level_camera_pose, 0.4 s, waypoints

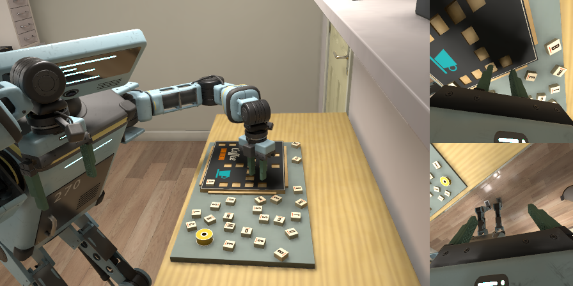R -306 371 618, 0 100 0, -47 0 -88, 110. L 91 630 1056, 0 100 -1, 67 -1 -74, 36. Base. Camera 1505, -3 44 90, 100 7 0
R424593404500600500453500412110 L523658514500600499567499426036 B500500500

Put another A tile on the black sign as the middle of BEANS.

R424592404500600500453500412110 L522660496500600498549498413036
